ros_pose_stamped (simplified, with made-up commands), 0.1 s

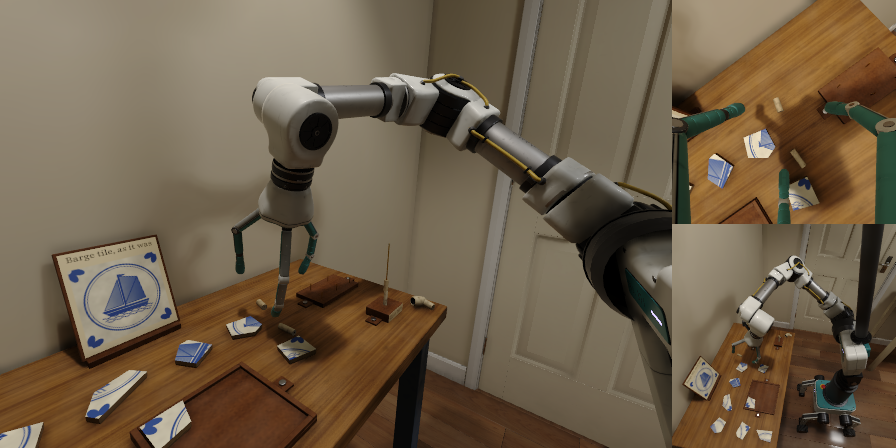R 635 21 75, 34 -16 -93, -90 -32 -28, 118, tips 0 -64 200, 58 33 200, -56 32 200. Camera 281 399 313, 50 -83 -24, -85 -52 3
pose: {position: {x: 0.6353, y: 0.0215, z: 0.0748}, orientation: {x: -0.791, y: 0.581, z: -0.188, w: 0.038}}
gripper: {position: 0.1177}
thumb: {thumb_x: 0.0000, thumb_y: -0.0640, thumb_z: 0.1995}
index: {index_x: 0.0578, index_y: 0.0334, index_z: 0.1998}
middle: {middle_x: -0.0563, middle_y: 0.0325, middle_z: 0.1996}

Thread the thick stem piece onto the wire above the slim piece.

pose: {position: {x: 0.6222, y: 0.0266, z: 0.0747}, orientation: {x: -0.897, y: 0.422, z: -0.133, w: 0.003}}
gripper: {position: 0.0966}
thumb: {thumb_x: 0.0000, thumb_y: -0.0520, thumb_z: 0.1995}
index: {index_x: 0.0478, index_y: 0.0274, index_z: 0.1998}
middle: {middle_x: -0.0463, middle_y: 0.0265, middle_z: 0.1996}
